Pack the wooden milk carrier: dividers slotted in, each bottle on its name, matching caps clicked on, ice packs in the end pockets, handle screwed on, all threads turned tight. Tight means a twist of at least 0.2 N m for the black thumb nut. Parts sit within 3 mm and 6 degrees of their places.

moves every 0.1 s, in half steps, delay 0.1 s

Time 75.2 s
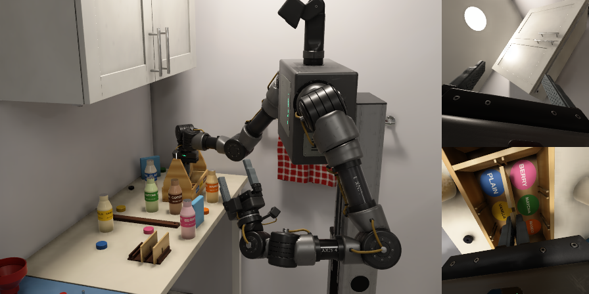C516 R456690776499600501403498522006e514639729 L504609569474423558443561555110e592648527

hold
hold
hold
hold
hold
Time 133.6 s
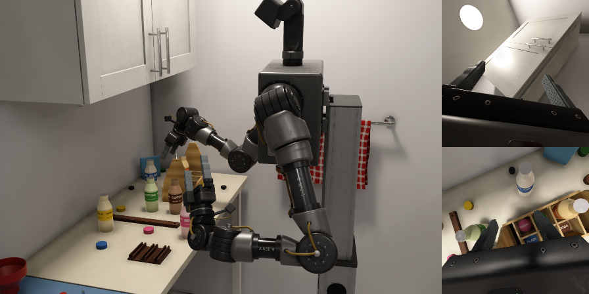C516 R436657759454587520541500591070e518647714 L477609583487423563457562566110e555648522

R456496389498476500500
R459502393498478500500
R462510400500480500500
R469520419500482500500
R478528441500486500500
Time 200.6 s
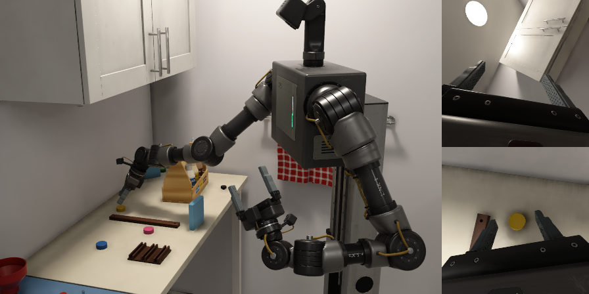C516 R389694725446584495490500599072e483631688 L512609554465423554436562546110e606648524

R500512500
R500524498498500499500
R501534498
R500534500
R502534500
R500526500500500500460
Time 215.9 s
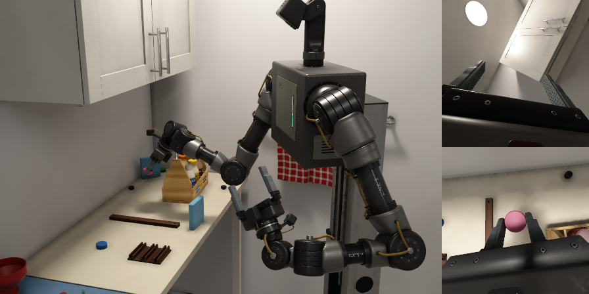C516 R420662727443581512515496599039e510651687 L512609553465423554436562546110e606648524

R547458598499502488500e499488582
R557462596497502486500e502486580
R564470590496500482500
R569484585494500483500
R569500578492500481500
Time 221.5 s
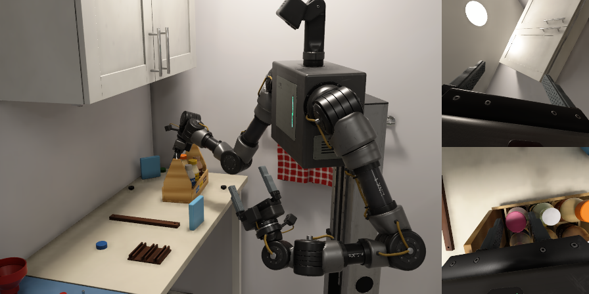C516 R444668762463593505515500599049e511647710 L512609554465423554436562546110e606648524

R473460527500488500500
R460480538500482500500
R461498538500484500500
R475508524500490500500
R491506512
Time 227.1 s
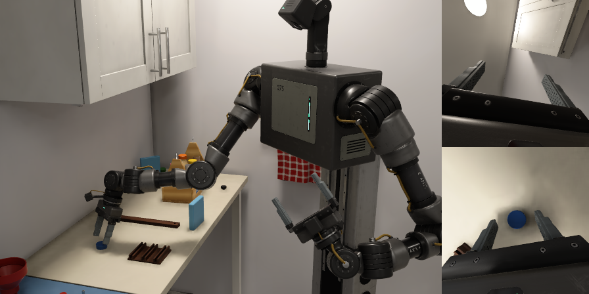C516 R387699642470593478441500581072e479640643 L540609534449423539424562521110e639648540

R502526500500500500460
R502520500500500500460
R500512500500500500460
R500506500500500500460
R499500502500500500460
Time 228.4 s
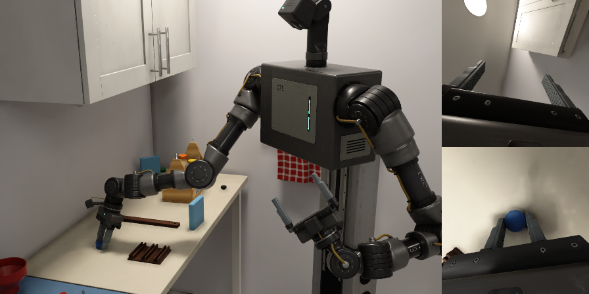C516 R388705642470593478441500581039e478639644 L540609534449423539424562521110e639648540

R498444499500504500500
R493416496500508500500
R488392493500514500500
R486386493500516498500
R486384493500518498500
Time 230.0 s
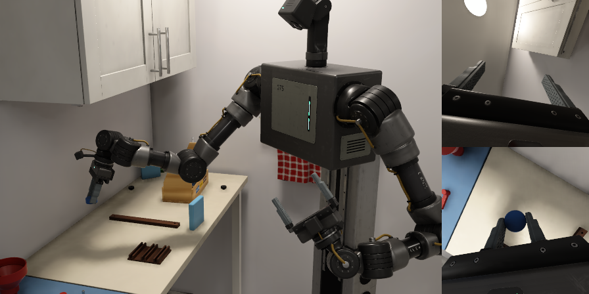C516 R383660640466593484458500591039e468635655 L540609534449423539424562521110e639648540

B500500489
B500500477
R499500504 B500500464
B500500452
R499500506 L497500503 B500500442
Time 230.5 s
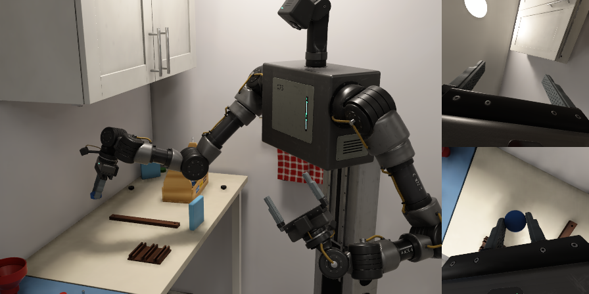C516 R385660654465593487465500594039e470634662 L534609537452423542426562526110e634648536

R501500504 B500500434
B500500426
L500498502 B500500422
R500500502 B500500419
B500500417
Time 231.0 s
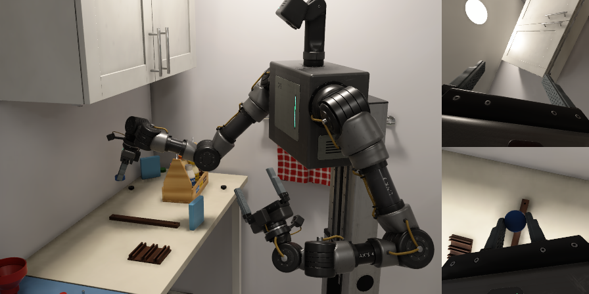C516 R397660697463593495486500599039e483635686 L516609549462423552433562542110e612648526

B500500420
B500500423
B500500429
B500500435
B500500443
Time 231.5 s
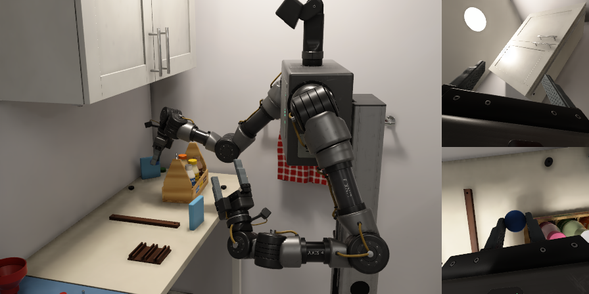C516 R425660745463593505514500599039e505635710 L498609570478423560448562559110e584648520

R500500498 B500500454
B500500467
R499498496 L501502496 B500500479
R497498497 B500500490
R497498495
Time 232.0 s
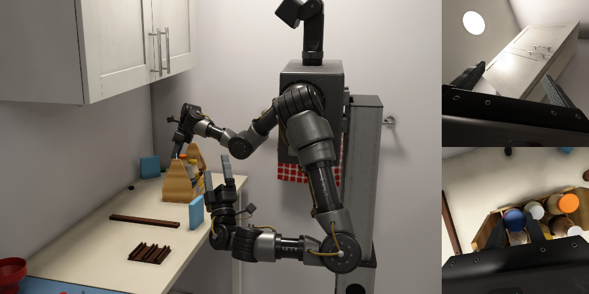C516 R445660766464593511529500596039e519635721 L491609583487423563457562566110e569648521

R497500497
hold
hold
hold
hold
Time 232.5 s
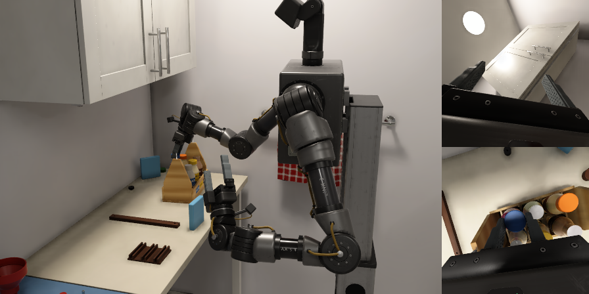C516 R445660767465593511529500596039e519634721 L491609583488423563458562566110e568648521

hold
R507496496500504500500
R517494492500510500500
R530492487500520500500
R539490481500528500500
R546492477500532500500
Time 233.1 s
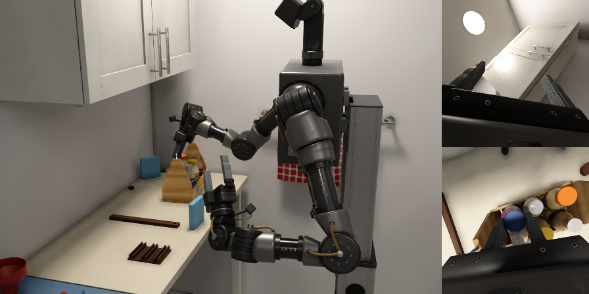C516 R448659765465593514536500593039e523636723 L491609583488423563458562566110e568648521

R546498475498532500500
R542506476498530500500
R532510480498524500500
R524512486500516498500
R513510493500510500500
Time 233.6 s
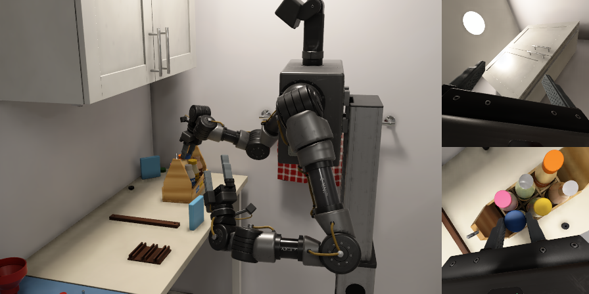C516 R458659759469593522559500581039e536638735 L491609583488423563457562566110e568648521

R505508497500506500500
R502504500
hold
hold
hold
R500508500
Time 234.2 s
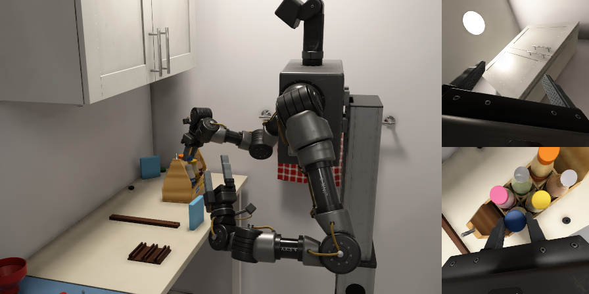C516 R460661758471593524563500578039e538639736 L491609583488423563458562566110e568648521

R500516500
R500526500
R500530500
R500528500500500498500
R500522500
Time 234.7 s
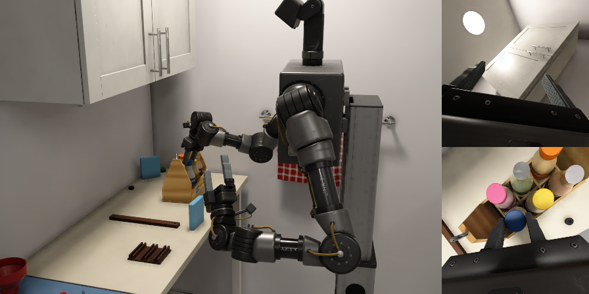C516 R460666759471593523562500578039e538641732 L491609583488423563458562566110e568648521

R500520500
R500520500
R500518500
R500516502
R500520502
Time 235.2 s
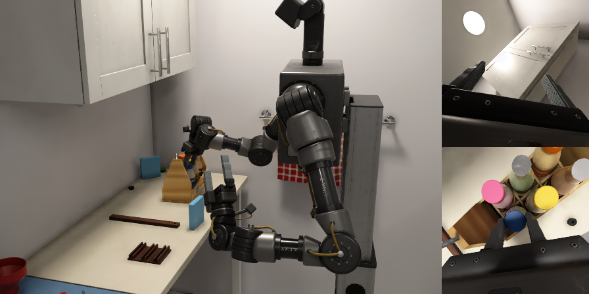C516 R460670759471593523563500578039e537643727 L491609583488423563457561566110e568648521

R500522500
R500520502500500498500
hold
hold
hold
R500510502
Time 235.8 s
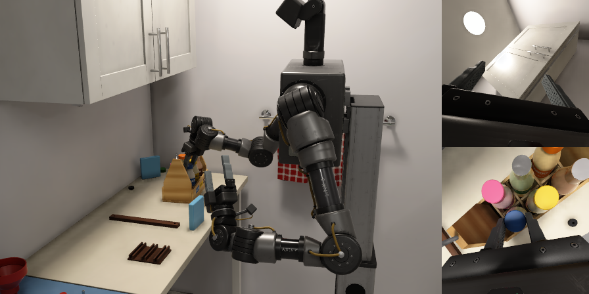C516 R460670758470592524563500578039e537644726 L492609582488423563457561566110e568648521

R500498502
R500486502
R500476502
R502476500
hold
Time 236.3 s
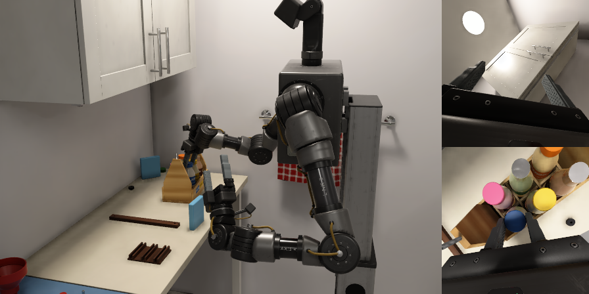C516 R460668759471593523563500578039e538642730 L491609583488424563458562566110e568648521

R501494498
hold
hold
hold
R502496500
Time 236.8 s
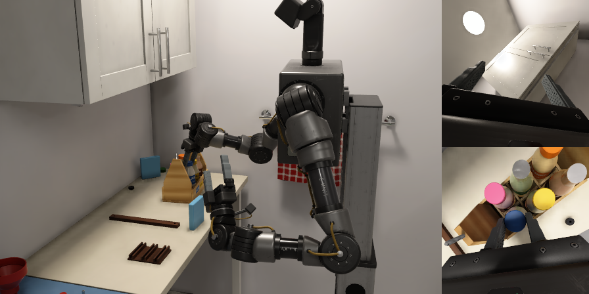C516 R460667759471593523563500578039e538642731 L491609583488423563458562566110e568648521

hold
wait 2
R500498500
hold
hold
R502504500
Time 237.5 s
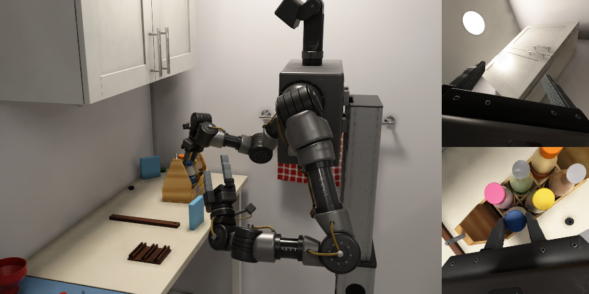C516 R460667759471593523563500578039e538641731 L491609583488423563458562566110e568648521

R501512498
R501516498
R500516498500500500510
hold
hold
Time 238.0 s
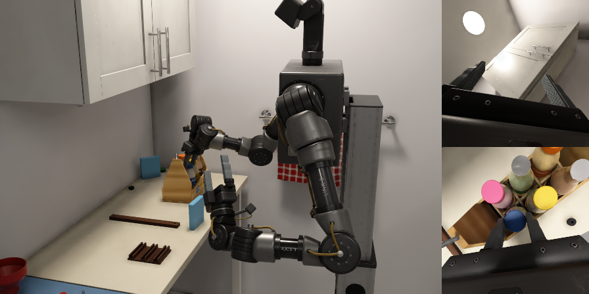C516 R460670758471593523562500578047e537643728 L491609583488423563458562566110e568648521

hold
R502500501
hold
hold
hold
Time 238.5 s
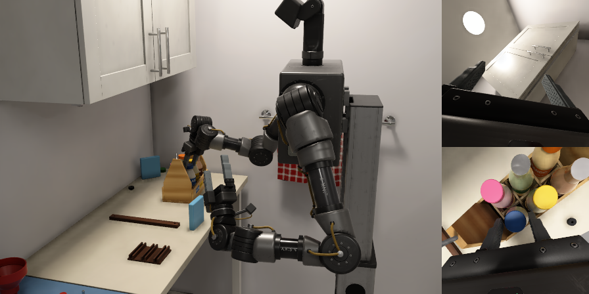C516 R460670759471593523563500578049e538643728 L491609583488423563458562566110e568648521

R500492500
R499482502
R494464512
R490452527
R484450553500502500500
R475458571
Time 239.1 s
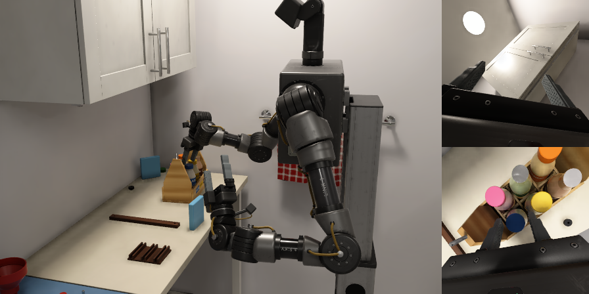C516 R459664761471593524563500578049e536640733 L491609583488423563457562566110e568648521

R474468574500502502500
R479476558500502502500
R487482542
R494486526
R497494513
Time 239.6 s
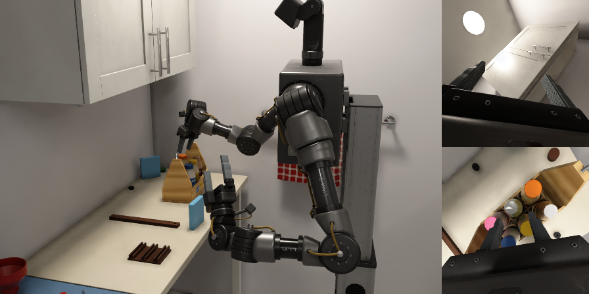C516 R454656775471593524564500577049e527633734 L491609583488423563458562566110e568648521

hold
hold
hold
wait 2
R500498500502498500500
R497496503505494497500
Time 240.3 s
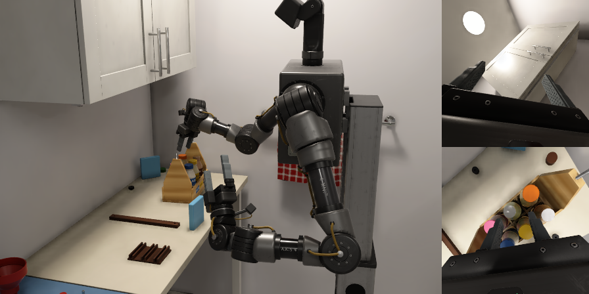C516 R454655778471593524564500577049e526632734 L491609583488423563458562566110e568648521

R491492506511486495500
R486488511519476492500
R481482515526468488500
R476476520533460484500
R470470521539450481500e488482511
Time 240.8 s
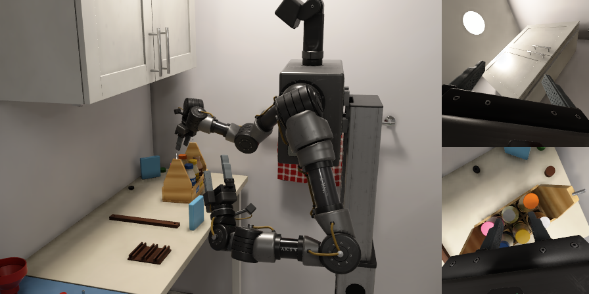C516 R451653780472591531551487585049e525631735 L491609583488423563458562566110e568648521

R464466523544444476500
R456460523551438470500
R450454522556432467500e487478513
R443446521561426461500e485476514
R439442518565422454500e485474514
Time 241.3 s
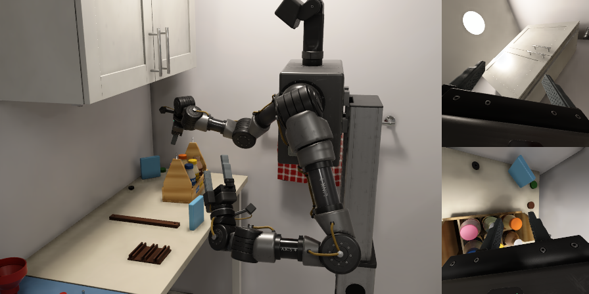C516 R441644785471581552500446584049e522626738 L491609583488423563458562566110e568648521

R431442514572418448500e488472517
R426440509577416443500e488470517
R422440502582416436500e488468519
R418442492585416431500e488468519
R419450486588416428500e491468523
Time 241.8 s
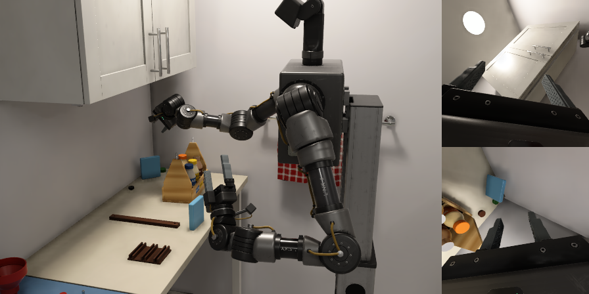C516 R426631789461560570435429525049e518618742 L491609583488423563458562566110e568648521

R419458478592418425500e492468520
R422468473597420420500e492466520
R427480468600422417500e493464522
R435494466598426418500e497464523
R443510468598428420500e499466523
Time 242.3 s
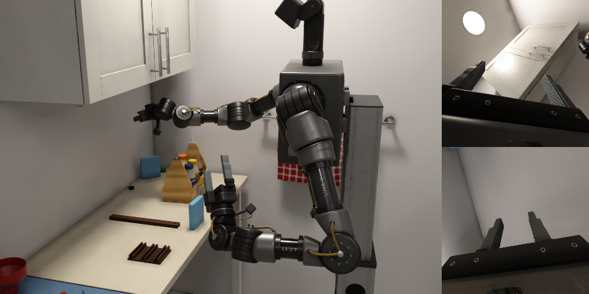C516 R406620784440533572424502436049e515610747 L491609583488423563458562566110e568648521

R452524470598430420500e499466521
R466536475598432420500e499466523
R478546483597436422500e501464522
R492556492592438425500e503464524
R502562500586440429500e505466521
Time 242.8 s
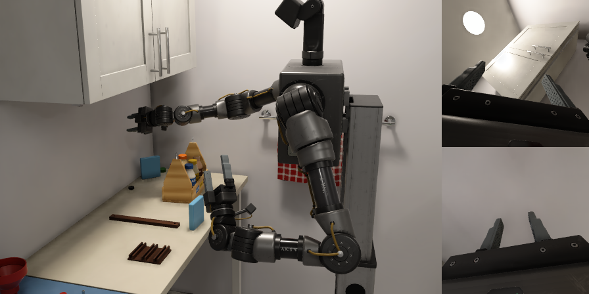C516 R393626776420528553507592461049e514601752 L491609583488423563458562566110e568648521

R514564509581442432500e505468521
R524564515573444436500e506470519
R532562523568446439500
R539560528563450442500
R546558532556454448500
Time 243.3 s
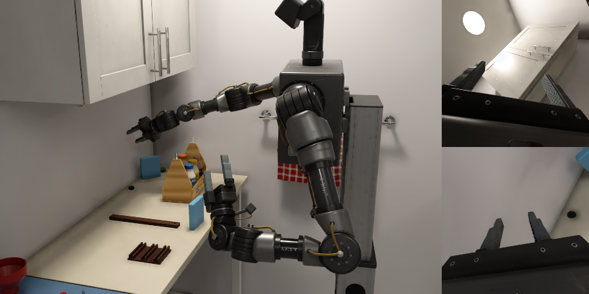C516 R397642779418545537557572540049e516593757 L491609583488423563457562566110e568648521

R547550534546458452500
R549544536541462456500
R546536532534464461500e507486511
R544530529529470467500
R539526526522476472500
